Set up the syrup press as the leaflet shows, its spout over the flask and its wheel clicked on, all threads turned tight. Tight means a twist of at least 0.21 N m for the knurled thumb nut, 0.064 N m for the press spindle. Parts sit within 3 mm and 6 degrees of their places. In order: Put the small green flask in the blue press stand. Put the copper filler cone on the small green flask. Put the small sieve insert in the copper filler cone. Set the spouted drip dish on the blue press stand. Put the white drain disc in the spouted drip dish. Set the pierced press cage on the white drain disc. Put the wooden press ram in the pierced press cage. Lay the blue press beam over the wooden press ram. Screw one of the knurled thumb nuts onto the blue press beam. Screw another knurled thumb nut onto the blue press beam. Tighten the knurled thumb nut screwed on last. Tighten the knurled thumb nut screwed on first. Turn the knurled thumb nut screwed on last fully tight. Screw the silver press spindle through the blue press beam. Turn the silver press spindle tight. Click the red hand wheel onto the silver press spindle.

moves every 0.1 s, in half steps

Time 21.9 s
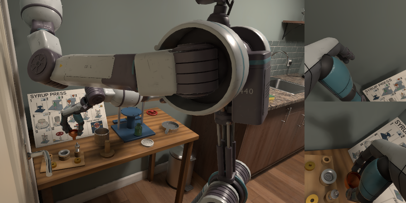C521 R413640483499600501403499523044t522521653i530586655m505585654e532597539 L372521518500600500556500417119t521514652i530370654m506370654e419546422

R597480563497478497500
R596482565500478497500
R598486564500476497500e606468573 L500500500
R599490563499476498500e609460571
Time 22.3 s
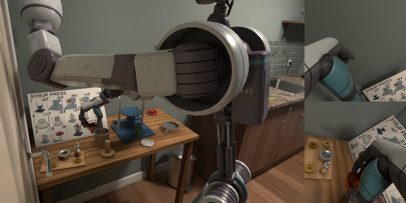C521 R430637494499600501400499509044t522521653i530586655m505585654e552593554 L372520518500600500556500417119t521514652i530370654m506370654e419546422

R598492561497478497500
R600496560497478497500
R601496562499478498500
R601498562499478498500
